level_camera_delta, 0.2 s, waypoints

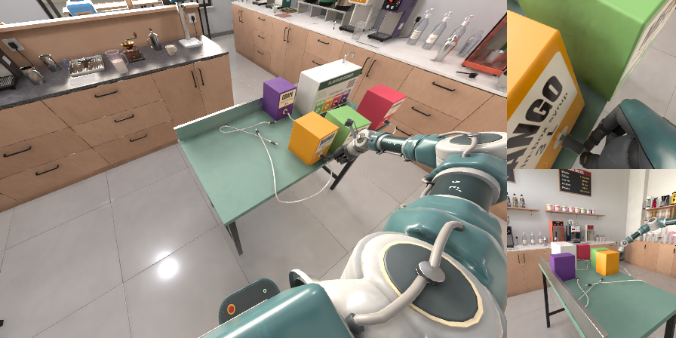R 363 633 540, -64 77 1, 62 51 59, 0, tips 14 39 124, 16 56 126, 6 44 66, -10 41 59, -21 40 53. Base. Camera 686, 0 80 61, 100 0 0

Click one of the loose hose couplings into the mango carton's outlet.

R499501499500500500501t506537480i508463478m500501498r500501498l500501498 B500500500
